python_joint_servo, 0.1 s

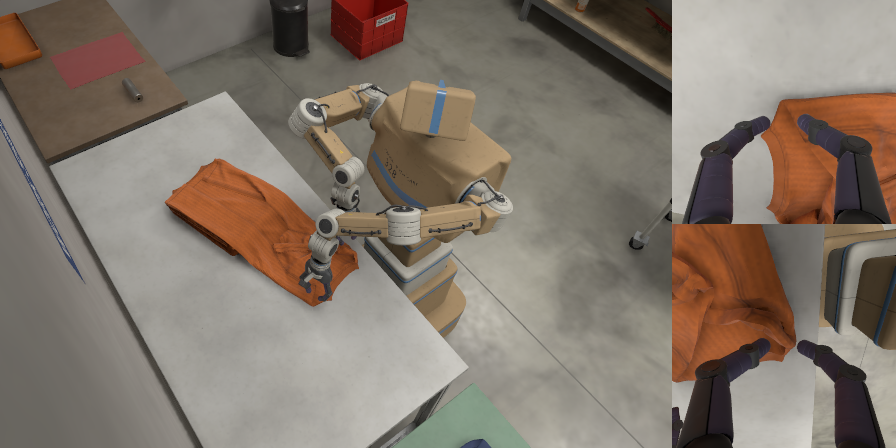R joints 114 -2 -107 106 -61 15 28, 304 -21 79, -2 9 -100, -99 14 3, 28, tips 0 -23 146, 0 22 147. L joints 109 -11 -125 58 -64 23 -91, 506 76 67, 17 5 -98, 30 -96 0, 28, tips 0 23 146, 0 -22 146. Torso joints 437. Base. Camera 961 724 1558, -36 -45 -82, -80 60 3
right.servo_j([1.994, -0.043, -1.874, 1.857, -1.067, 0.268, 0.492])
right.gripper.move(0.028)
right.move_thumb(0.000, -0.023, 0.146)
right.move_index(0.000, 0.022, 0.147)
left.servo_j([1.901, -0.196, -2.186, 1.017, -1.115, 0.408, -1.580])
left.gripper.move(0.028)
left.move_thumb(0.000, 0.023, 0.146)
left.move_index(0.000, -0.022, 0.146)
torso.move(0.437)
base.move(0.000, 0.000, 0.000)

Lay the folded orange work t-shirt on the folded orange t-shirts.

right.servo_j([2.000, -0.058, -1.886, 1.851, -1.042, 0.270, 0.336])
left.servo_j([1.898, -0.197, -2.186, 1.017, -1.113, 0.405, -1.577])
left.move_thumb(0.000, 0.023, 0.147)
